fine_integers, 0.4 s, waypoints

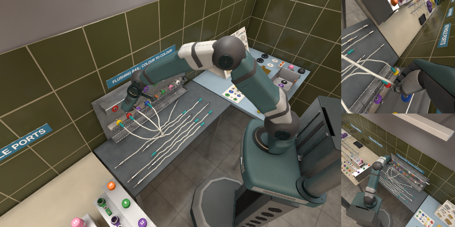R 692 -54 285, 9 -55 -83, 61 69 -39, 0, tips 13 40 125, 16 56 126, 7 45 63. Base. Camera 335 516 983, 18 -63 -75, -96 -28 1
69229,-5411,28502,8599,26427,-7487,0,1266,3985,12484,1584,5641,12637,654,4548,6272,0,0,0

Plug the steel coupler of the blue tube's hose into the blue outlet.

69420,-5355,28902,8597,26432,-7471,0,1615,5256,12084,1793,4269,12141,652,4552,6266,-4,0,-1
